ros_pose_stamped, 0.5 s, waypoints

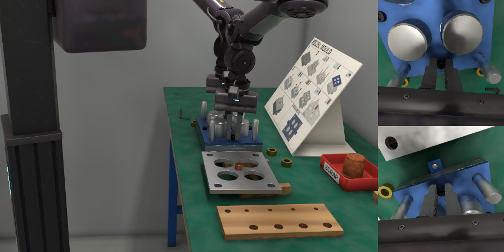R 405 -43 54, 0 0 -100, -83 55 0, 12. L 460 109 55, 0 0 -100, -83 56 0, 12. Base. Camera -188 -948 488, 42 83 -36, 90 -44 4
right_pose: {position: {x: 0.4048, y: -0.0428, z: 0.0545}, orientation: {x: 0.474, y: -0.881, z: 0.000, w: 0.003}}
right_gripper: {position: 0.0119}
left_pose: {position: {x: 0.4602, y: 0.1088, z: 0.0548}, orientation: {x: -0.469, y: 0.883, z: 0.002, w: 0.000}}
left_gripper: {position: 0.0118}
base: {forward: 0.0000, left: 0.0000, turn_left: 0.000}

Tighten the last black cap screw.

right_pose: {position: {x: 0.4048, y: -0.0428, z: 0.0545}, orientation: {x: 0.361, y: -0.933, z: 0.000, w: 0.004}}
right_gripper: {position: 0.0269}
left_pose: {position: {x: 0.4602, y: 0.1088, z: 0.0548}, orientation: {x: -0.361, y: 0.933, z: 0.002, w: 0.000}}
left_gripper: {position: 0.0268}
base: {forward: 0.0001, left: -0.0001, turn_left: -0.001}
